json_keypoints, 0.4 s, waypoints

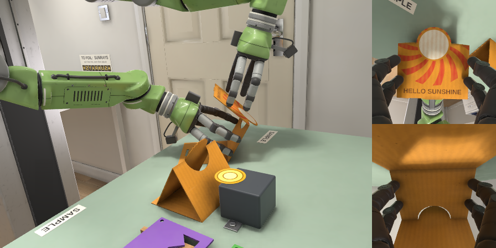R 481 41 844, 86 13 -50, -16 99 0, 104, tips 19 -60 148, 18 60 147, -18 60 147, -18 -61 147. L 503 42 939, -33 -5 -94, 16 -99 0, 102, tips 18 59 147, 18 -59 146, -18 -59 146, -18 59 146. Base. Camera 584 -640 1114, -28 90 -32, 96 26 -9
{"right": {"points": [378.7, 24.7, 904.2, 491.0, -20.6, 844.3, 471.7, 101.9, 844.0], "thumb": [18.5, -60.4, 147.7], "index": [18.4, 59.6, 147.4], "middle": [-18.4, 59.6, 147.4], "ring": [-18.4, -61.4, 147.1]}, "left": {"points": [542.7, 48.5, 1052.4, 512.3, -17.9, 939.4, 493.4, 102.2, 939.3], "thumb": [18.4, 58.7, 146.6], "index": [18.4, -58.9, 146.3], "middle": [-18.4, -59.0, 146.2], "ring": [-18.4, 58.9, 146.5]}, "base": [0.0, 0.0, 0.000]}

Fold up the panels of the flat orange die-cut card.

{"right": {"points": [378.6, 24.7, 904.2, 489.9, -13.2, 844.5, 472.8, 94.7, 844.1], "thumb": [18.5, -37.9, 148.7], "index": [18.4, 23.2, 146.3], "middle": [-18.4, 23.1, 146.4], "ring": [-18.4, -22.3, 146.1]}, "left": {"points": [529.0, 46.8, 1027.9, 494.0, -32.1, 917.5, 471.3, 111.1, 917.4], "thumb": [18.4, 71.8, 146.6], "index": [18.4, -73.8, 145.8], "middle": [-18.4, -73.9, 145.8], "ring": [-18.4, 77.0, 145.0]}, "base": [-0.1, 0.1, 0.000]}
